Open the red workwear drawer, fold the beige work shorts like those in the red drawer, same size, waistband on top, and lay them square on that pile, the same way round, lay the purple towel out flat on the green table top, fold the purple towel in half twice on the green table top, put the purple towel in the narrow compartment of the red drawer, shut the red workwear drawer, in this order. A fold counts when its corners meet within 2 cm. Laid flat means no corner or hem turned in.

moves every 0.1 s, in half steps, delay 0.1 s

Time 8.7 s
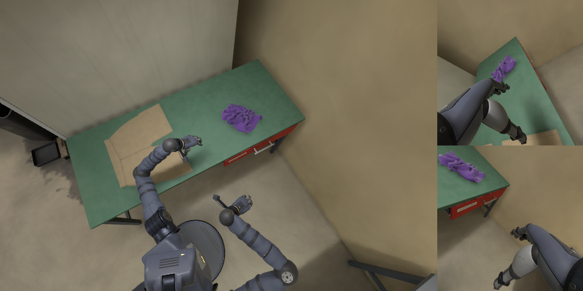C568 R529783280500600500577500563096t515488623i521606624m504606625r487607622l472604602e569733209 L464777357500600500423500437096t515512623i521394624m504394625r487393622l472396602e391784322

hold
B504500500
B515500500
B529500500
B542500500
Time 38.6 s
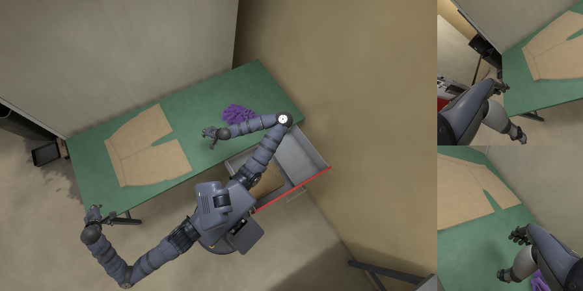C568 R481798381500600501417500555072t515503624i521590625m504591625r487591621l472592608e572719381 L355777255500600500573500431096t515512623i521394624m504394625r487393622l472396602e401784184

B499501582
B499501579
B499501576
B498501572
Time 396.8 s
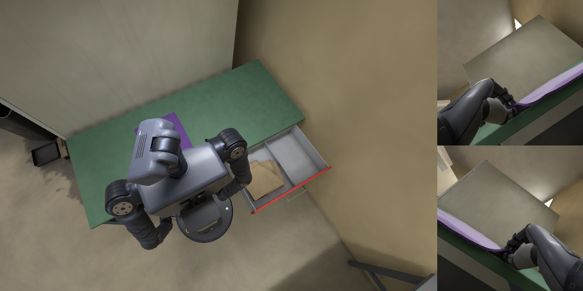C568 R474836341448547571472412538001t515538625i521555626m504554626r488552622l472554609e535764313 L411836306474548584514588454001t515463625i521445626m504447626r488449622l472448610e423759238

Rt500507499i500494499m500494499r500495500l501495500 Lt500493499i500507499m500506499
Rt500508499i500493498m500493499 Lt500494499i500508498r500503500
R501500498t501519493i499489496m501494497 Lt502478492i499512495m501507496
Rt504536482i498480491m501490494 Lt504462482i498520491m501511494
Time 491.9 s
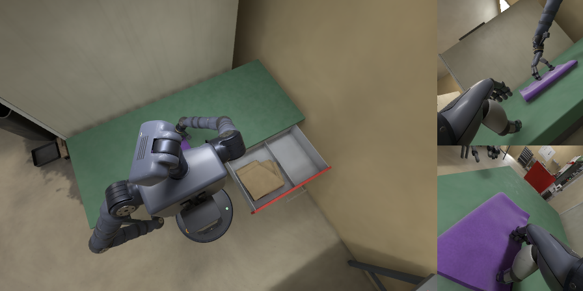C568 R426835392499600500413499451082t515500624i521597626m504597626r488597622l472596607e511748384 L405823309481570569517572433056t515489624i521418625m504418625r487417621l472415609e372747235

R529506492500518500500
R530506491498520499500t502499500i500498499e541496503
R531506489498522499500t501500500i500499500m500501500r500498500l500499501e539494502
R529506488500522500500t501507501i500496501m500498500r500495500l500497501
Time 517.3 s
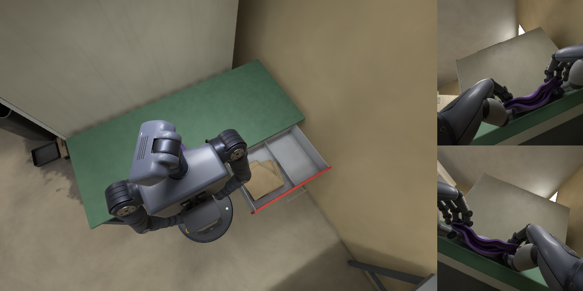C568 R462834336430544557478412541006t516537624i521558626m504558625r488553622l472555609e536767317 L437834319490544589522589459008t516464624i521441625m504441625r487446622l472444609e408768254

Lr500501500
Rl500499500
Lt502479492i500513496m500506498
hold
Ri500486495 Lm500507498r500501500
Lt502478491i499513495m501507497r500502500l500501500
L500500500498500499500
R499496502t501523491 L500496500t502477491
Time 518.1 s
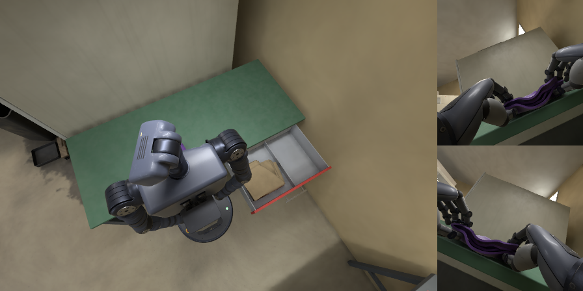C568 R462834336430544557478412541006t517536624i521557626m504558625r488552622l472554609e536767317 L437834319490544589522588459007t516464624i521442625m504442625r487447622l472445609e408768254

R499490502 L499490502
R498482503498500499500 L497482505498500499500
R497474505497500498500m500494498r500499500 L495472511497500498500
R495464508497500498500 L491462513497500498500
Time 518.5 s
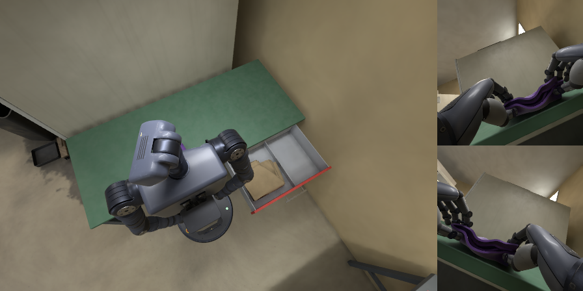C568 R462830337431546556477412542006t517537624i521558626m504558625r488552622l472554609e541765318 L436830320490546588523587457007t516464624i521442625m505442625r487448622l472446609e403767251

R493456510497500498500i499485495 L489456517497500498500
R493452515495500497500e549480505 L487452520495500497500
R492452516494500498500t501524491l501499500 L486452522495500497500
R489452517494500498500r500499500 L488452523495500497500
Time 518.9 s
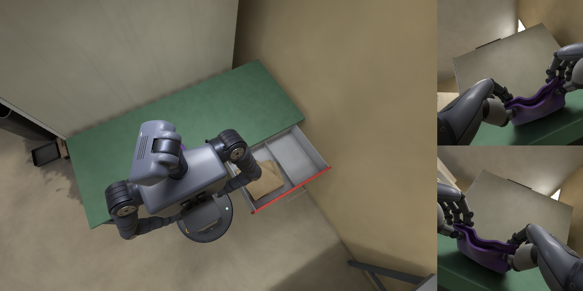C568 R460821340432549555475415546006t517536625i522557626m504558625r488552622l472554609e551761320 L434821324491549586525585454007t516464624i521442625m505442625r487448622l472446609e393763247

R489452517495500497500t501525490 L486454525495500497500
R489454521492500495500i498485494m500493497l500499500 L485454526493500496500
R488456526489500495500r500499500 L484456528490500493500
R487458527487500494500 L483458530487500491500
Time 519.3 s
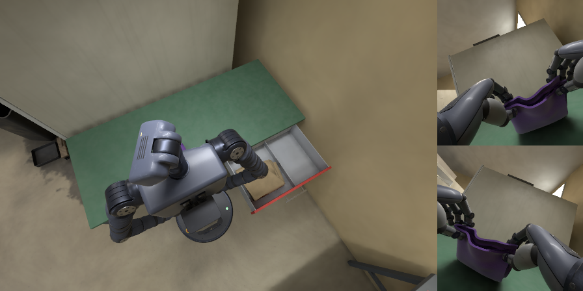C568 R458811344434555551472419551006t516536625i522557626m504557625r488551622l473552609e558757322 L431811329493555583528581449007t516464624i521442625m505442625r487448622l472446609e385759244

R483460530485500493500 L482458531485500493500
R481460533485500493500 L481460533487500494500
R481460533488500492500 L481462533488500492500
R483462534488500492500 L481462533488500492500
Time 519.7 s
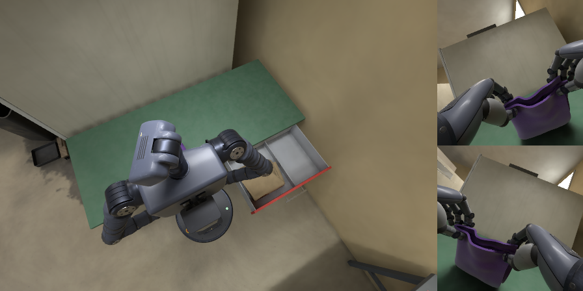C568 R454803351437563545468426559006t516536625i522556626m504557625r488551622l473552609e563754324 L427803336496564577532574441007t516465624i521443625m505442625r487448622l472446609e378755243

R482464536487500494500 L481464533487500491500
R481464537487500494500 L482464536487500491500
R481464537485500493500 L482464536488500492500
R482464536485500493500e499500490 L480464535487500494500
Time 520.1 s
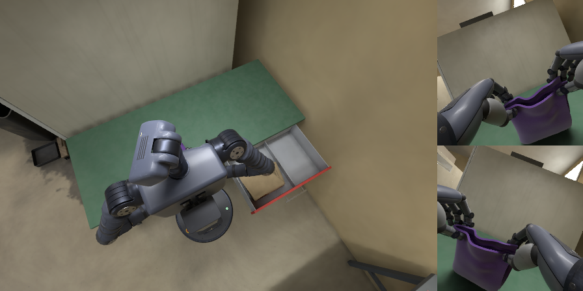C568 R450796358441571538464434566006t516536625i522556626m504557625r488551622l473552609e564753324 L423795344500571571536566434007t515465624i521443625m505442625r487448622l472446609e374753243

R480462535487500491500e493504493 L479464536485500493500
R480462535487500491500 L481462537484500492500
R481462537484500492500 L479464536484500492500
R479464539484500492500 L479464536485500490500
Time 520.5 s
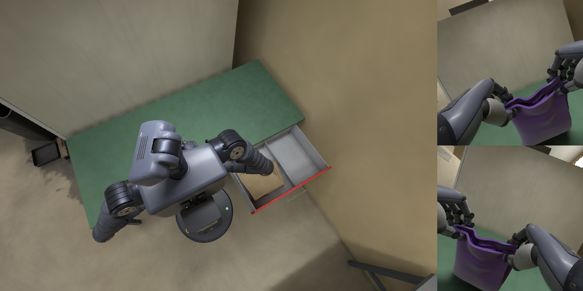C568 R446788366445578530461444573006t516536625i522556626m504557625r488550622l473552609e562755326 L419788351504578562540556427007t515465624i521443625m505443625r487448622l472446609e370752247

R479464539484500492500 L481464537485500490500
R481466537482500491500 L479464539484500492500
R481466537483500489500 L479466539484500492500
R479466536485500490500 L479466536482500491500e472496551
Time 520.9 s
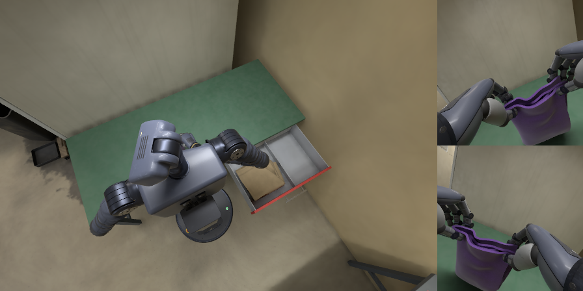C568 R442781374450584520457456579005t516536625i522556626m504557624r488550622l473552609e557757338 L415781359510585553543544421007t515465624i521443625m505443624r487448622l472446609e365751254

R478466538484500492500 L479466536482500491500e471494555
R478466538482500491500 L478468538484500492500e474492555
R481468537482500491500 L479468539485500490500e480490554
R482472531485500493500 L484472532487500491500e481490547
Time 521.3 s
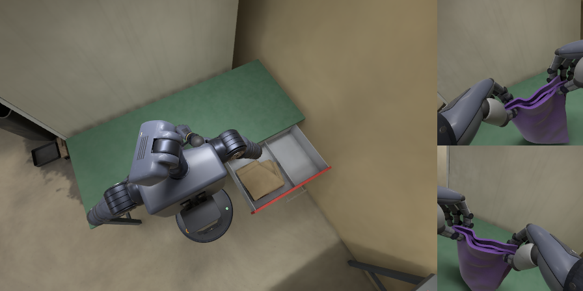C568 R437774381456589510455469584005t516535625i522555626m504556624r488550622l473552609e549759351 L410774367516589542545531417007t515465624i521444625m505443624r487448622l472446609e360750266

R486478525490500493500 L486478525490500493500
R492486516493500496500 L492486516492500497500
R495490508495500497500 L495490508494500498500
R498496503 L498496503
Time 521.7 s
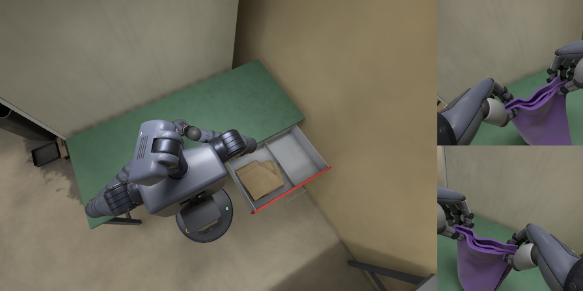C568 R435771385459591504454476585005t515535625i522555626m504556624r488550622l473552609e544759358 L408771371518591536546525415007t515465624i521444625m505443624r487448622l472446609e358749272

hold
L500500500
hold
hold
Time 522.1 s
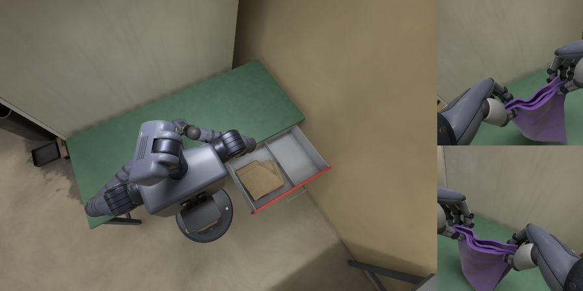C568 R435771385459591504454476585005t515535625i522555626m504556624r488550622l473552609e543759358 L408770371518591536546524415007t515465624i521444625m505443624r487448622l472446609e358748272

hold
hold
hold
hold
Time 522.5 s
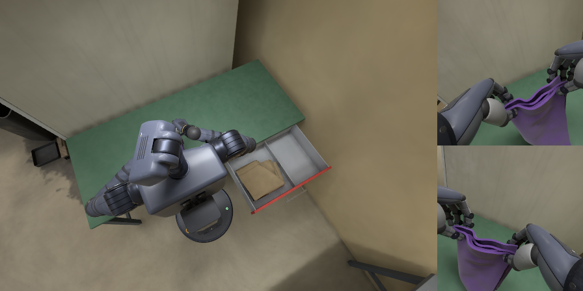C568 R435771385459591504454476585005t515535625i522555626m504556624r488550622l473552609e543759358 L408770371518591536546524415007t515465624i521444625m505443624r487448622l472446609e358748272

hold
hold
hold
hold
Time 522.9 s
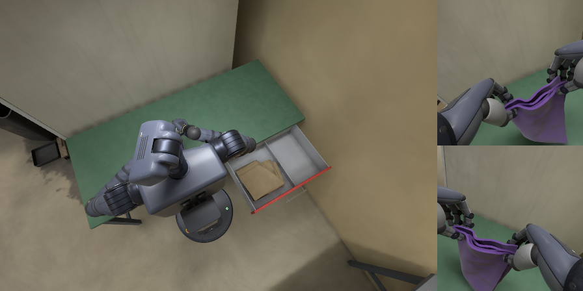C568 R435771385459591504454476585005t515535625i522555626m504556624r488550622l473552609e543759358 L408771371518591536546524415007t515465624i521444625m505443624r487448622l472446609e358748272

hold
hold
hold
hold
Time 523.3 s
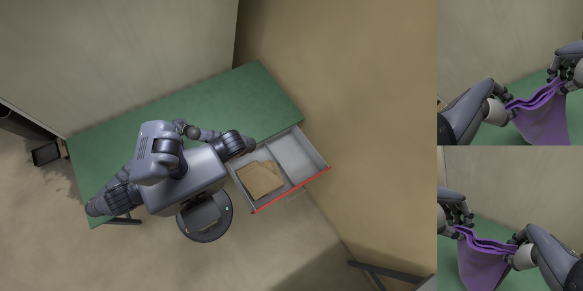C568 R435771385459591504454476585005t515535625i522555626m504556624r488550622l473552609e543759358 L408771371518591536546524415007t515465624i521444625m505443624r487448622l472446609e358748272

hold
hold
hold
hold
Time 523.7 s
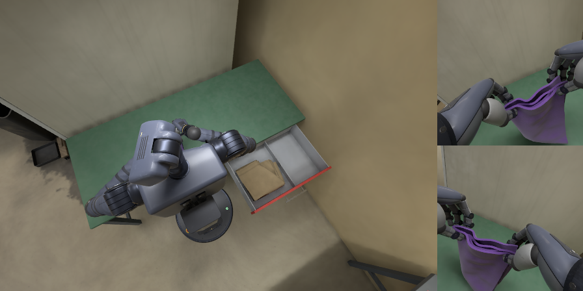C568 R435771385459591504454476585005t515535625i522555626m504556624r488550622l473552609e543759358 L408771371518591536546524415007t515465624i521444625m505443624r487448622l472446609e358748272

hold
hold
hold
B499500500
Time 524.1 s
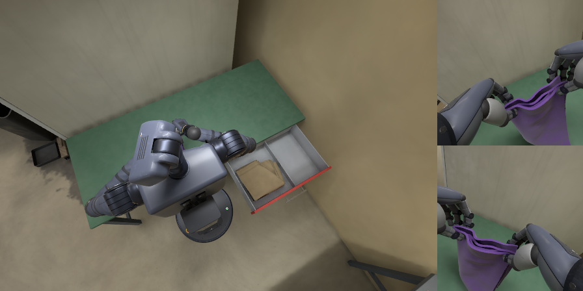C568 R435771385459591504454476585005t515535625i522555626m504556624r488550622l473552609e543759358 L408771371518591536546524415007t515465624i521444625m505443624r487448622l472446609e358748272

B494500500
B484500500
B473500500
B463500500
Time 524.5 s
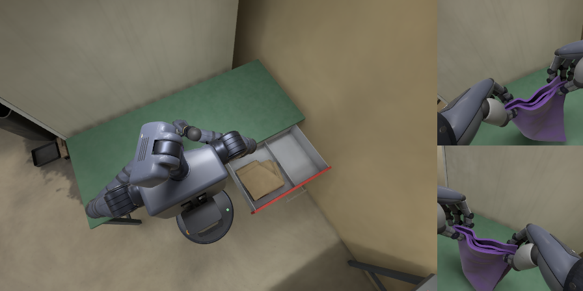C568 R438771381460591504454476586005t515535625i522555626m504556624r488550622l473552609e546759352 L411771366519592536546524415007t515465624i521444625m505443624r487448622l472446609e361748267

B455500500
B447500500
R501498498 B440500500
B435500500
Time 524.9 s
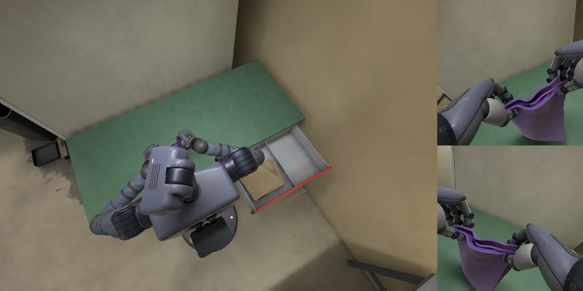C568 R448771361459591504454476585005t515535625i522555626m504556624r488550622l473552609e557759333 L421771346518591536546524415007t515465624i521444625m505443624r487448622l472446609e371748247

B433500500
B432500500
B432500500
B434500500
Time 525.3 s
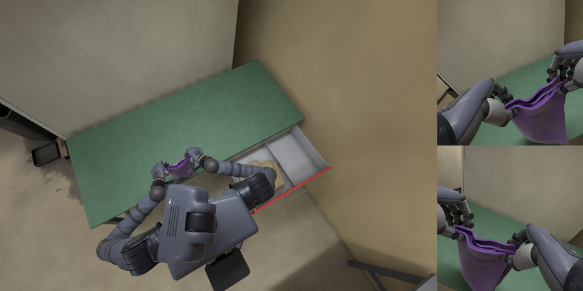C568 R462771335459591504454476585005t515535625i522555626m504556624r488550622l473552609e570759307 L435770320518591536546524415007t515465624i521444625m505443624r487448622l472446609e385748222

B438500500
B444500501
B452500501
B460500500
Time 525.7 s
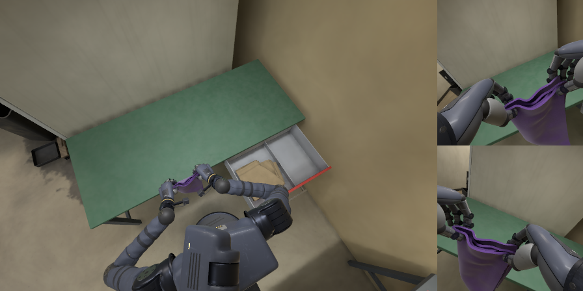C568 R474770313459591504454475585005t515535625i522555626m504556624r488550622l473552609e582759286 L447770298518591536546525415007t515465624i521444625m505443624r487448622l472446609e396748200

B469500500
B480500500
B491500500
B498500497
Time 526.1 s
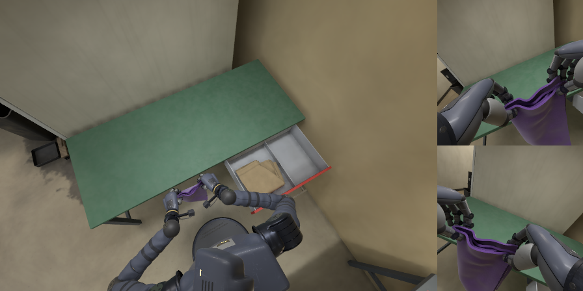C568 R478770304459591504454475585005t515535625i522555626m504556624r488550622l473552609e586759278 L452770290518591536546525415007t515465624i521444625m505443624r487448622l472446609e401748192

B500500492
B499500485
B497500477
R505498496 L505496496 B496500470
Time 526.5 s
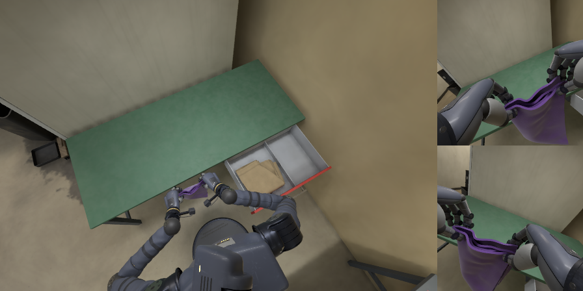C568 R482771306460591505457476587005t515535625i522555626m504556624r488550622l473552609e589759274 L455771293520591535543524413007t515465624i521444625m505443624r487448622l472446609e401748196

R505498496 B496500464
B495500458
R501500503 B494500452
B493500447
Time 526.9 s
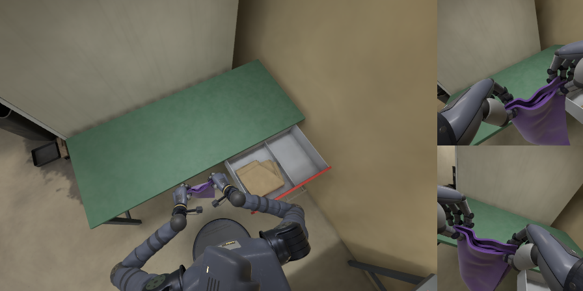C568 R496771307461591510468476592005t515535625i522555626m504556624r488550622l473552609e598759263 L467770297524591533532524408007t515465624i521444625m505443624r487448622l472446609e401749208

L503500499 B493500441
B492500436
B492501431
Rt503526490 B491501428
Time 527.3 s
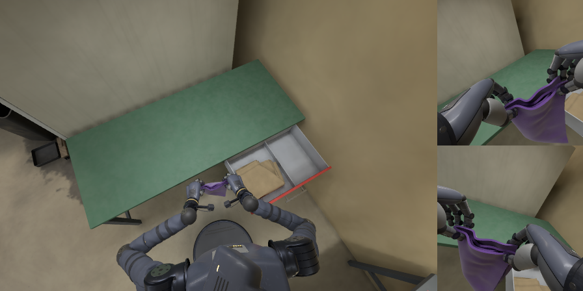C568 R517771306463591518486476596005t514536625i522555626m504556624r488551622l473552609e609759243 L487770302530591528514524404007t516465624i521444625m505443624r487448622l472446609e405749226

B491501424
B490501421
R501500498r500499499 B490501419
B490501417
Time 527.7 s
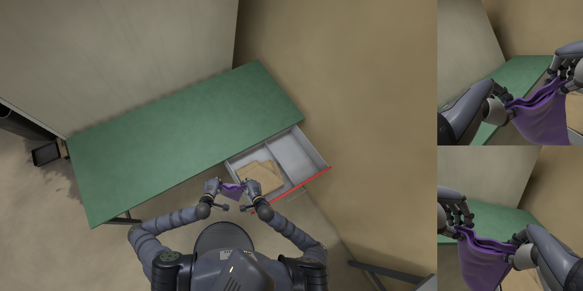C568 R542771299468591526509476597005t513536625i522555626m504557625r487551622l473552609e617759216 L511771302535591520492524403007t517465624i521444625m505443624r487448622l472446609e415749248

B490501415
Ll501501500 B489501414
R500498500 B489501415
B490501415
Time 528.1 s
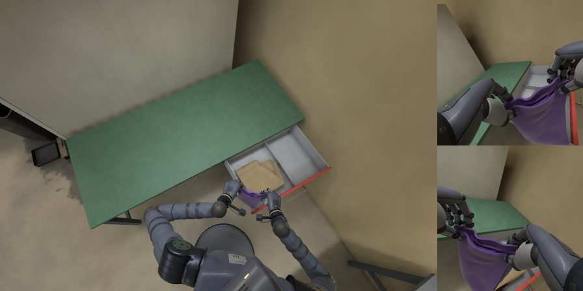C568 R566771285476591533533476591005t512536625i522555626m504557625r487551622l473552609e618759186 L537771296539591510468524409006t517465624i521444625m505443624r487448622l473446609e430749267

B490501415
B490501417
B490501419
B490501422
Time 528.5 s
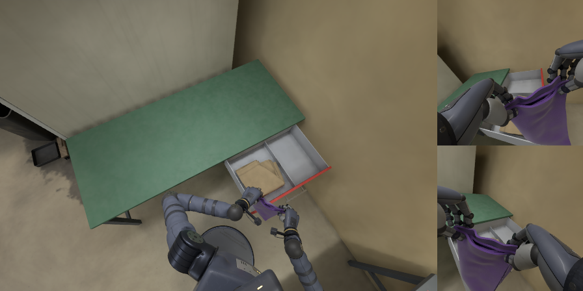C568 R586771266485591538554476580005t512536625i522555626m504557625r487551622l473552609e612759157 L561771283540591500446524419006t517465624i521444625m505443624r487448622l473447609e450749282

B491501425
B492501429
B492501433
R499500502 B492501437
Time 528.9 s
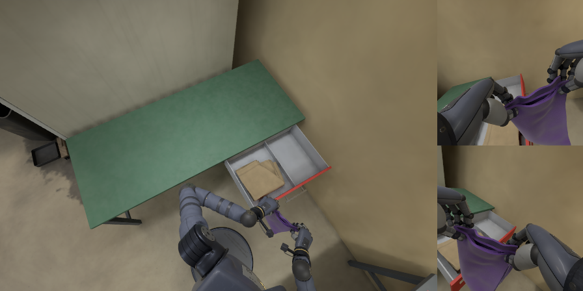C568 R599771246493591540570476567005t511536625i522555626m504557625r487551622l473552609e600759134 L578771268540591492430524433006t518465624i521444625m505444624r487448622l473447609e470749291

B493501442
B494501448
B494501454
Rr500498500 L499500502 B495501459
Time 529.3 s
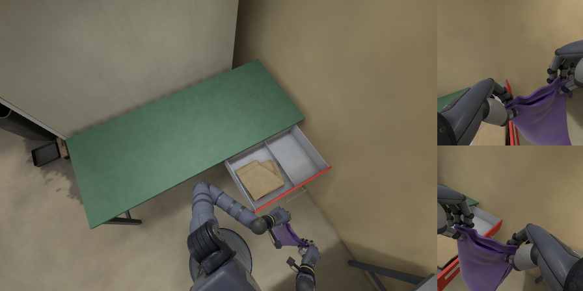C568 R605771229500591541580476555005t511536625i522555626m504557625r487552622l473552609e589759119 L588770254538591486420524445006t518465624i521444625m505444624r487448622l473447609e485749295

R499500502 B496500466
B497500472
L499500502 B498500479
B498500485
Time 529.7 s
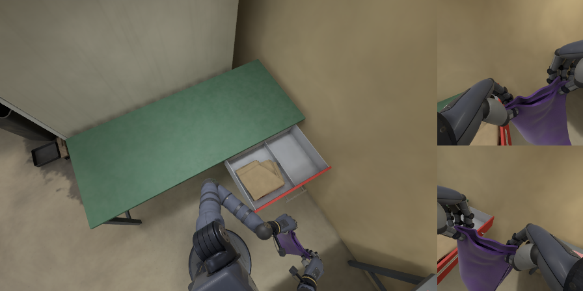C568 R607771220503591541585476548005t511536625i522555626m504558625r487551622l473552609e582759112 L592771247536591482416524452006t518465624i521444625m505444624r487448622l473447609e493749296

R501500503 L499500502 B499500493
B502500498
B509500500
B518500500
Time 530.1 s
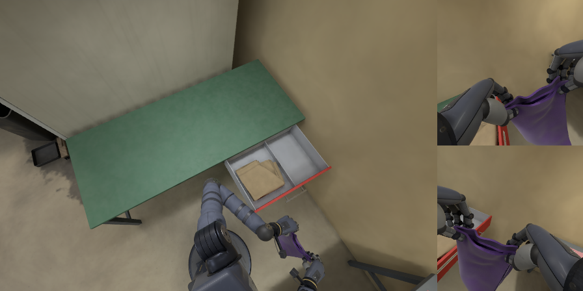C568 R608770220504591541585476547005t511536625i522555626m504558625r487551622l473552609e582759112 L593770246536591482415525453006t518465624i521444625m505444624r487448622l473447609e495749296

B527500499
Lm500505499 B535500498
R506502502 B543500498
B550500498
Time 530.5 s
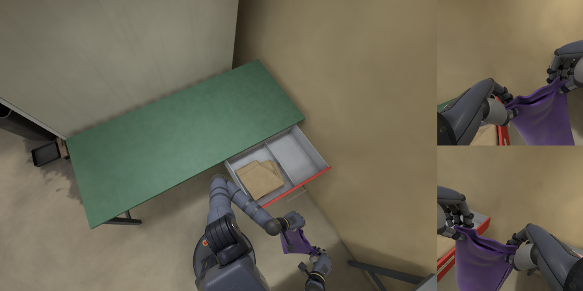C568 R621770227504591541585476547005t511536625i522555626m504558625r487551622l473552609e595759119 L606770253536591482415524453006t518465624i521444625m504444624r487448622l473447609e508749303

L502500501i499512496m500505498r500501500 B556500499
B562500499
B566500500
Lt500476490i500513495 B568500500
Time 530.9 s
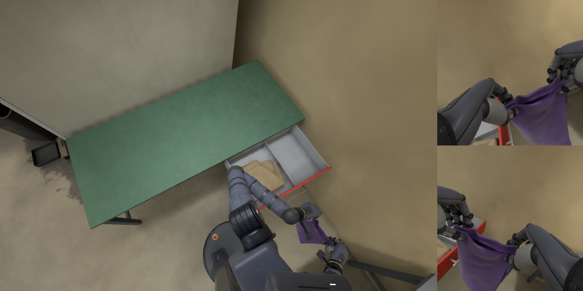C568 R644770239504591541585476547005t511536625i522555626m504558625r487551622l473552609e617759131 L629770266536591482415524453006t518465625i520443625m504445624r487449622l473447609e531749316

B570500501
B571500500
B571500500
B569500500
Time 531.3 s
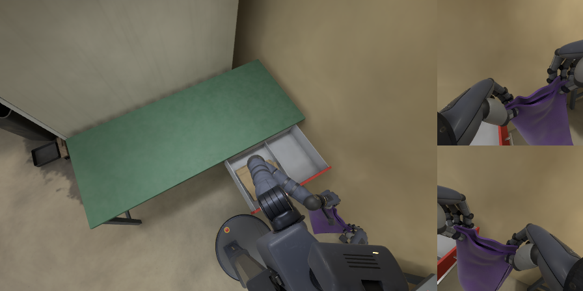C568 R671771253504591541585476547005t511536625i522555626m504558625r487551622l473552609e644759145 L656771280536591482415524453006t518465625i521444625m504445624r487449622l473447609e557748330

B566500501
B561500501
B556500501
B550500500
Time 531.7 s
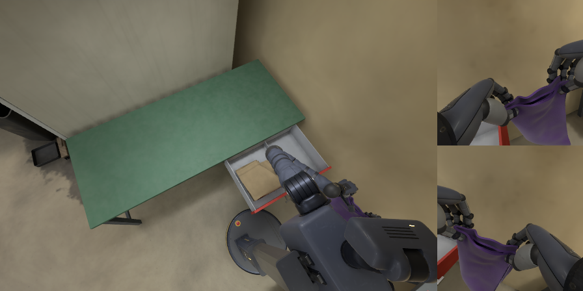C568 R695771267503591540585476547005t511536625i522555626m504558625r487551622l473552609e668759158 L680771294536592482415524453006t518465625i521444625m504445624r487449622l473447609e580748343

B543500500
B536500500
B528500500
B519500500
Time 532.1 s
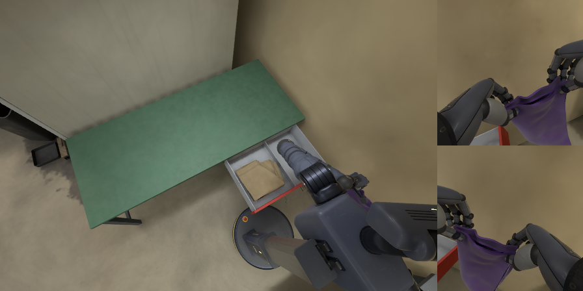C568 R709771274503591540585476547005t511536625i522555626m504558625r487551622l473552609e682759166 L694771301536592482415524453006t518465625i521444625m504445624r487449622l473447609e595748351

B509500500
B502500504
B501500511
B502500522
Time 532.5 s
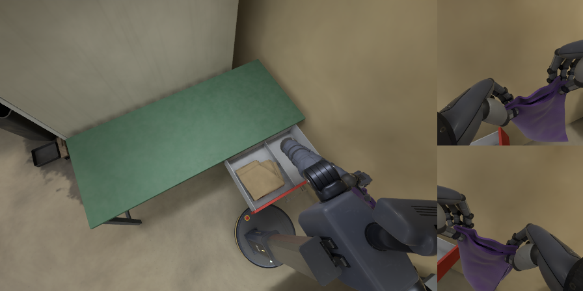C568 R710770276503591541585476548005t511536625i522555626m504558625r487551622l473552609e684759168 L695770303536591482416524452006t518465625i521444625m504445624r487449622l473447609e596748352

R501500503 L501500503 B504500531
R503502507 B505500540
Ll500501500 B506500548
L497500501 B507501556
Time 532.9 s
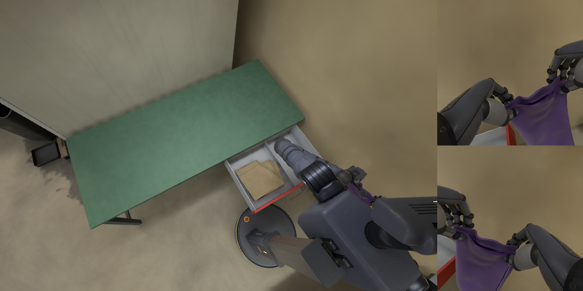C568 R707771289498591541579476557005t511536625i522555626m504558625r487551622l473552609e693759178 L689771313538592486421524443006t518465625i521444625m504444625r487449622l473447609e585748350

L496498500 B508501563
B509501569
B509501574
R501500503500498500500 B510501577
